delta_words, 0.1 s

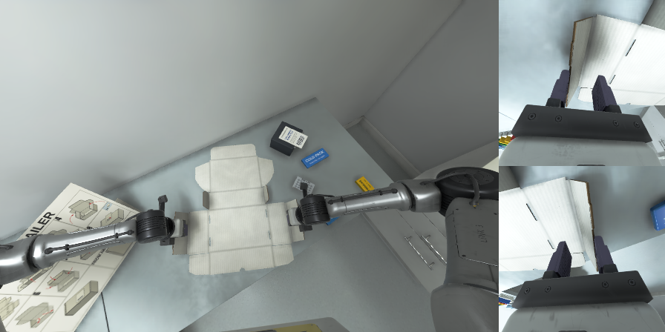R 175 705 94, -7 100 -1, 99 7 10, 41. L -259 705 53, 7 100 0, 99 -7 10, 40. Base. Head -6 66. Camera 790, 0 91 41, 100 0 0

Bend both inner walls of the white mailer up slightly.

R right 20 down 10 away 2 tipleft 1 close 1 L left 19 down 11 near 3 tipright 1 close 1 B500500500 E501500
